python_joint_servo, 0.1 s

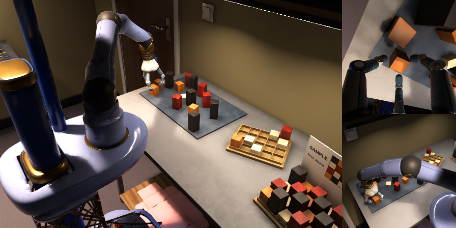R joints -56 59 -25 72 17 58 114, 494 351 63, 2 -14 -99, 13 -98 15, 56, tips 0 -36 146, 31 18 146, -31 18 146. Torso joints 567. Base. Camera -239 -808 817, 49 67 -57, 80 -60 -2
arm.servo_j([-0.982, 1.031, -0.441, 1.252, 0.300, 1.008, 1.993])
arm.gripper.move(0.056)
arm.move_thumb(0.000, -0.036, 0.146)
arm.move_index(0.031, 0.018, 0.146)
arm.move_middle(-0.031, 0.018, 0.146)
torso.move(0.567)
base.move(0.000, 0.000, 0.000)

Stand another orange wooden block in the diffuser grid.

arm.servo_j([-0.981, 1.045, -0.437, 1.252, 0.304, 0.992, 1.993])
arm.move_thumb(0.000, -0.035, 0.146)
arm.move_middle(-0.032, 0.017, 0.146)
